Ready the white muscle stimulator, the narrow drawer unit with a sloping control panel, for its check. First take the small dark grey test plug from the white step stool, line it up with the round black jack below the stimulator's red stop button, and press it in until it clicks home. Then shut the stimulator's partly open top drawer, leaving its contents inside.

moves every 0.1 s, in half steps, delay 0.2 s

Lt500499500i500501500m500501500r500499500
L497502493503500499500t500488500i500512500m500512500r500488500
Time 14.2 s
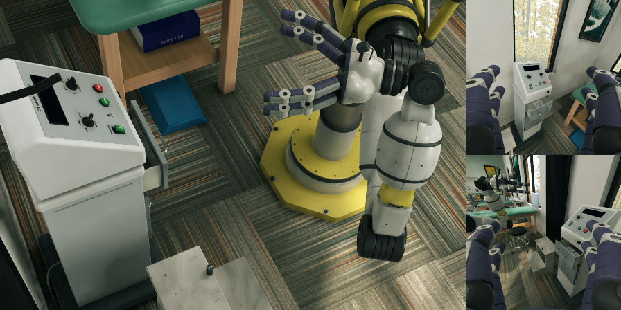C556 R508811636499507400400500501201t529383735i529616735m471616735r471384735e540884803 L547778504402507520519485597201t529617735i529383734m471383734r471617734e625881442

L491506483507498497500t500488500i500512500m500512500r500488500
L484516465513496494500t500490500i500511500m500511500r500489500
L477524449520494491500t500494500i500511500m500511500r500489500
L467538431532492486500t500495500i500511500m500511500r500489500
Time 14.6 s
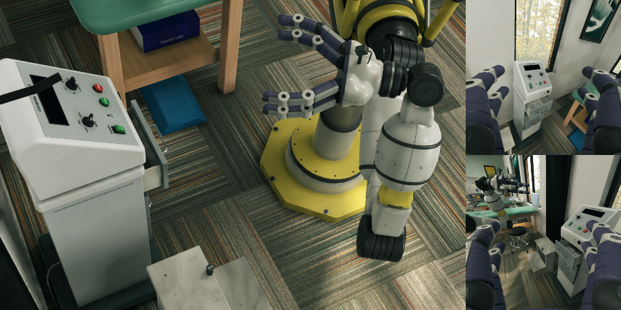C556 R508811636499507400400500501201t529383735i529616735m471616735r471384735e540884803 L546779500402508519517480597182t529604735i529396735m471396735r471604735e625883443

L460548415541488483500t500494500i500511500m500511500r500489500
L457556413547484479500t500493500i500511500m500511500r500489500
L459558417548480478500t500492500i500511500m500511500r500489500
L464562424550476479500t500492500i500511500m500511500r500489500
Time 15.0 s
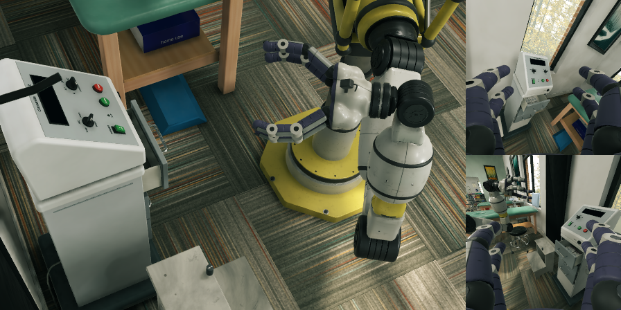C556 R508811636499507400400500501201t529383735i529616735m471616735r471384735e540884803 L538789484402515516507453588159t529596735i529411735m471411735r471589735e626892448

L467562431549476481500t500492500i500511500m500511500r500489500
L469566439549474481500t500491500i500511500m500511500r500489500
L470570445549474481500t500491500i500512500m500512500r500488500
L475570452548472482500t500491500i500512500m500512500r500488500
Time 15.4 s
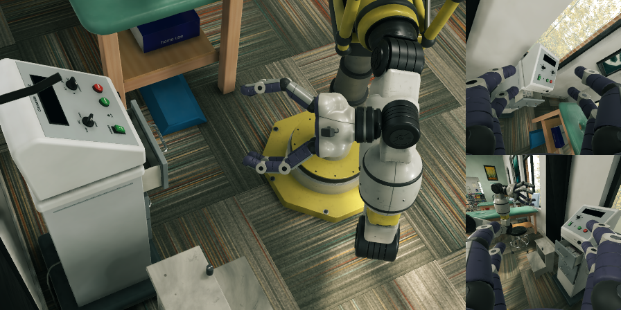C556 R508811636499507400400500501201t529383735i529616735m471616735r471384735e540884803 L530803469404525509487424564134t529584735i529425735m471425735r471575735e628898451

L476572458548470482500t500490500i500512500m500512500r500488500
L479576464549470485500t500490500i500512500m500512500r500488500
L483576471548470487500t500490500i500512500m500512500r500488500
L483578474546468486500t500489500i500512500m500512500r500488500
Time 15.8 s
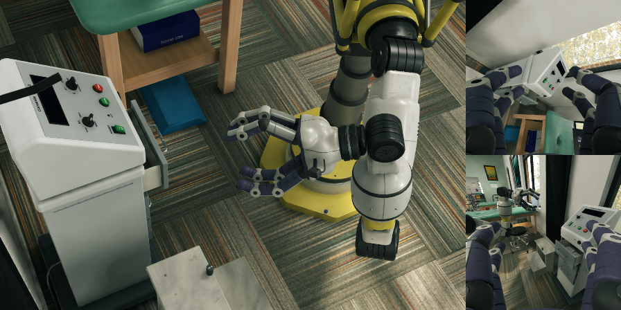C556 R508811636499507400400500501201t529383735i529616735m471616735r471384735e540884803 L525819459406534502468410528106t529572735i529440735m471440735r471560735e630905455

L485578479546468486500t500488500i500512500m500512500r500488500
L488580486545466487500t500488500i500512500m500512500r500488500
L488582488544466489500t500488500i500511500m500511500r500489500
L491580492543466491500t500487500i500506500m500506500r500494500
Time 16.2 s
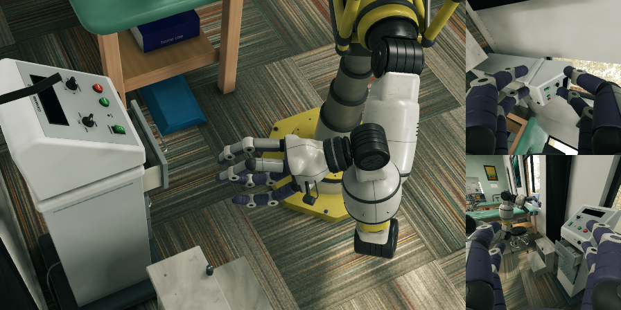C556 R508811636499507400400500501201t529383735i529616735m471616735r471384735e540884803 L522836454410543494458410486076t529556735i529455735m471455735r471545735e632913461

L494582494543466491500t500487500i500504500m500504500r500496500e517530526
L495586497545464492500t500498499i500503499m500503499r500497499e556516512
L496586500543462491500t500493498i500514497m500514497r500486497e582502500
L499588502542462493500t500499500i500501500m500501500r500499500e559512514
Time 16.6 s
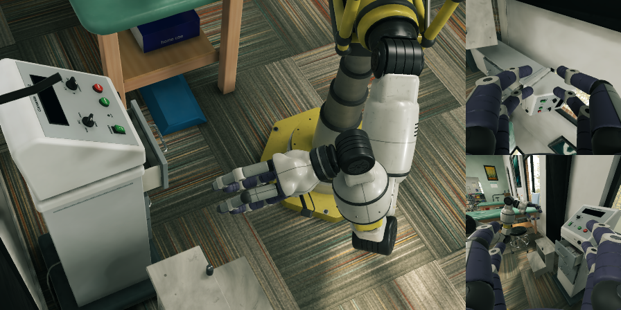C556 R508811636499507400400500501201t529383735i529616735m471616735r471384735e540884803 L520854452415551487462424447055t529542735i529462735m471462735r471538735e637920466

L500590504541462494500t500491499i500508498m500508498r500492498e523534535
L500594507540460496500t500498500i500493501m500493501r500506501e532534533
L504594509539458498500t500499500e541526529
L507598511539458498500e531536542
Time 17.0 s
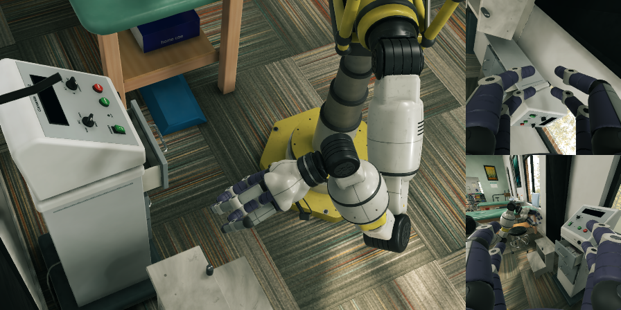C556 R508811636499507400400500501201t529383735i529616735m471616735r471384735e540884803 L520874453422559480480446418042t529536734i529469733m471469733r471531733e646925472

L506604513539458498500t500501501r500503501e534534544
L507608516536458498500e540530545
L512610519533456499500e530542562
L510616522532458501500e516558586
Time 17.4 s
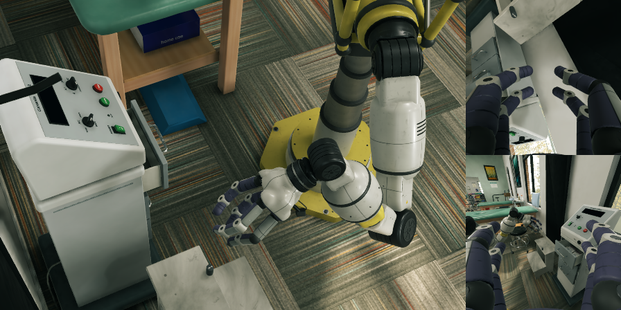C556 R508811636499507400400500501201t529383735i529616735m471616735r471384735e540884803 L522895455429566474509472405050t529538735i529462734m471462734r471538735e654933482

L507620523531460502500e517556592
L507616523527464502500e542532565
L505618522523466500500e544526566
L503608518514476499500e535526570
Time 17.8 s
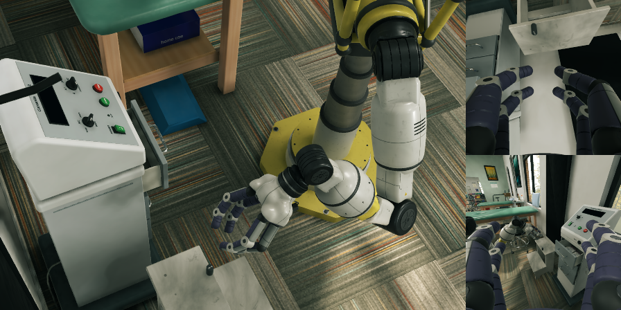C556 R508811636499507400400500501201t529383735i529616735m471616735r471384735e540884803 L524921459437571469538494408050t529538735i529462734m471462734r471538735e660943500

L494596517507490500500e532522566
L489578510e530514544
L487558502
L488540497
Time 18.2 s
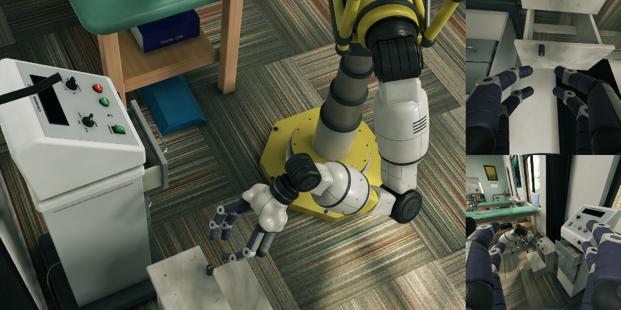C556 R508811636499507400400500501201t529383735i529616735m471616735r471384735e540884803 L523941462440573467549500413050t529538735i529462734m471462734r471538735e667948513

L489524496
L492512498
L497504498
hold
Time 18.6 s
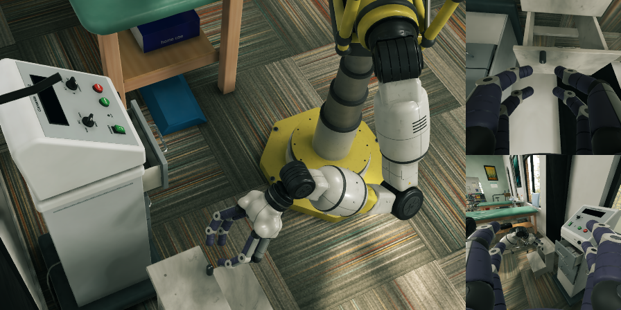C556 R508811636499507400400500501201t529383735i529616735m471616735r471384735e540884803 L521947462440573467548500412050t529538735i529462734m471462734r471538735e668949515

hold
hold
L490508497
L480518490
L470532484
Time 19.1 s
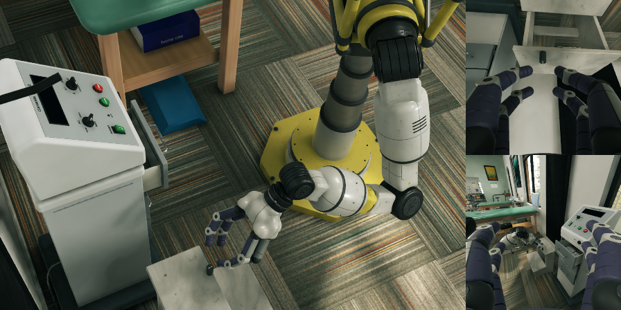C556 R508811636499507400400500501201t529383735i529616735m471616735r471384735e540884803 L521948462440573467548500412050t529538735i529462734m471462734r471538735e667949515

L463540480t500496500i500504501m500504501r500496500
L460548481t500493498i500509498m500509498r500490497e485504502
L462552482499500502500t500496500i500504500m500504500r500495500e489504503
L472546485t500497499i500504499m500504499r500496499
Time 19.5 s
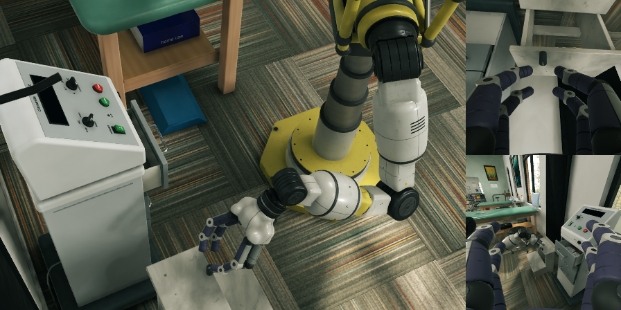C556 R508811636499507400400500501201t529383735i529616735m471616735r471384735e540884803 L514955458441574468548500412046t529536735i529464735m471464735r471536735e663950515

L480536490t500490497i500514496m500514496r500486496
L489524496t500496501i500503501m500503501r500497501
L495516497t500499502i500500502m500500502
L498508499t500496499i500506499m500506499r500494499
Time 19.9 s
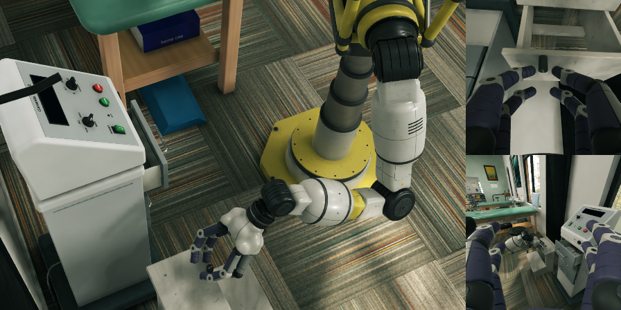C556 R508811636499507400400500501201t529383735i529616735m471616735r471384735e540884803 L508964455440573468548500412025t529527732i529476732m471476732r471524731e661950516

Lt500501501i500498501m500499501r500502501
Lt500502501i500497501m500497501
Li500496502m500502502r500499502
Lm500509500r500495500
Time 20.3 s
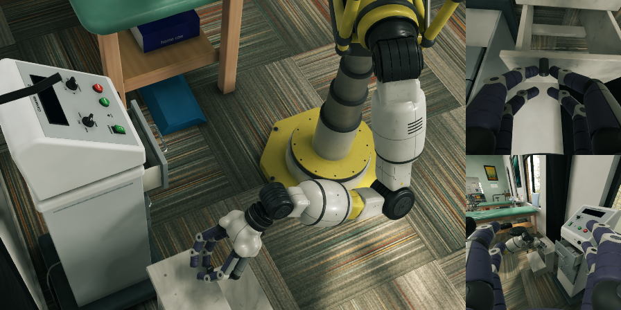C556 R508811636499507400400500501201t529383735i529616735m471616735r471384735e540884803 L508966455440573467548500412026t529527734i529475734m471476734r471524734e661951516

Lt500494499i500507498m500507498r500493498
Lt500481494i500525491m500520491r500478491
Lt500495500i500505500m500502500r500496500
Lt500503501i500496502m500498503
